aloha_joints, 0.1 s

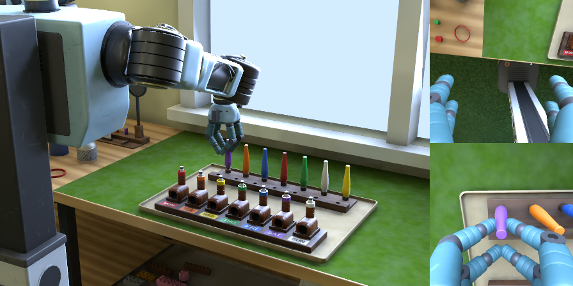R joints 69 12 -76 49 -112 84 -49, 591 -111 868, 0 0 -100, -10 -100 0, 6, tips 19 -11 130, 19 11 130, -19 5 128, -19 -5 128. L joints 94 62 -76 136 -75 101 -14, 323 182 1087, 0 0 -100, 0 -100 0, 112, tips 19 66 131, 19 -66 131, -19 -66 131, -19 66 131. Torso joints 737. Base. Camera -828 -816 1439, 84 43 -33, 46 -89 -1
[1.649, 1.074, -1.324, 2.381, -1.314, 1.760, -0.236, 1.00, 0.019, 0.066, 0.131, 0.019, -0.066, 0.131, -0.019, -0.066, 0.131, -0.019, 0.066, 0.131, 1.204, 0.207, -1.319, 0.854, -1.955, 1.459, -0.849, 0.06, 0.019, -0.011, 0.130, 0.019, 0.011, 0.130, -0.019, 0.005, 0.128, -0.019, -0.005, 0.128, 0.737, 0.000, 0.000, 0.000]

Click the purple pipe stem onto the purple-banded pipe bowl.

[1.649, 1.075, -1.324, 2.381, -1.314, 1.760, -0.235, 1.00, 0.019, 0.066, 0.131, 0.019, -0.066, 0.131, -0.019, -0.066, 0.131, -0.019, 0.066, 0.131, 1.232, 0.229, -1.309, 0.904, -1.942, 1.502, -0.829, 0.00, 0.019, 0.006, 0.121, 0.019, -0.016, 0.115, -0.019, -0.015, 0.115, -0.019, 0.015, 0.115, 0.737, 0.000, 0.000, 0.000]
